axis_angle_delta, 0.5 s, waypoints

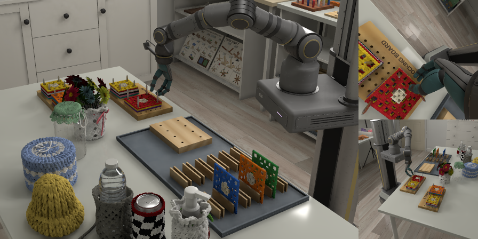R 530 -207 63, 58 19 -79, -75 -24 -61, 20, tips 13 23 105, 18 56 106, 4 56 106. Base. Camera 910 1499 828, -24 -86 -45, -97 26 1

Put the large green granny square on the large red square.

position: -2.4 11.6 7.0; rotation: -0.38 -0.09 0.92 23.9; thumb: 0.0 0.0 0.0; index: 0.0 0.0 0.0
base: 0.0 0.0 0.0
